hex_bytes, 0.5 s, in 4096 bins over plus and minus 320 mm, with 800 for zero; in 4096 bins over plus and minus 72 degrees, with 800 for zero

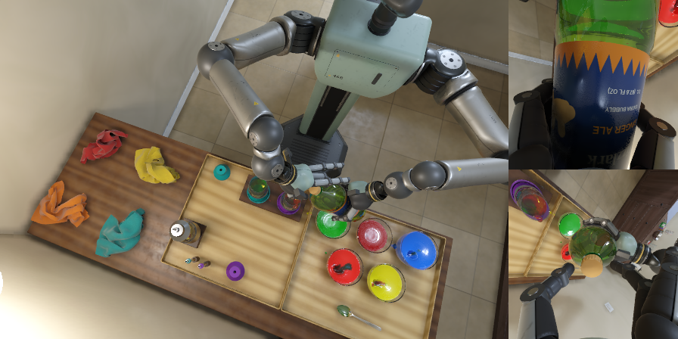R 172 802 158, 63 77 -11, 75 -55 37, 54, tips 0 -39 145, 23 101 131, 0 34 147, -23 97 134. L 265 946 142, -55 83 -8, 0 -10 -100, 78, tips 0 53 143, 23 -45 148, 0 -43 147, -23 -42 147. Base. Camera 1232, -1 96 27, 100 1 0

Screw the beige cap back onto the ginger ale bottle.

80080080080080080095880084280880080080080080080080081A7E38008008008008008007FD800800800800800800800800800800800800800800800
